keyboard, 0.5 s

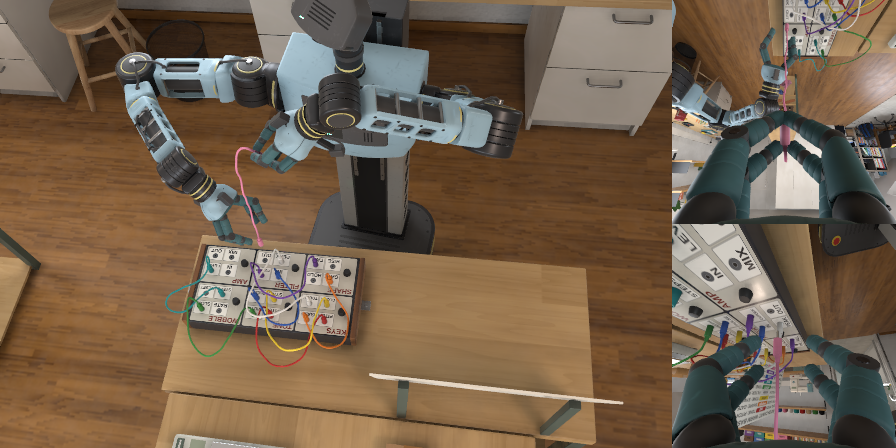R -292 1242 679, 59 74 -31, 47 0 88, 46, tips 19 -31 131, 19 31 131, -19 31 131, -19 -31 131. L -197 917 654, -66 74 10, -14 0 -99, 0, tips 19 5 131, 19 -6 132, -19 -8 130, -19 11 130. Base. Camera 1383, -7 87 48, 100 8 0

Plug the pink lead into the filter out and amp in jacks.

R> d20 r7 s18 x12 thumb 0 6 -1 index 0 -11 -2 middle 0 -10 -2 ring 0 9 -2
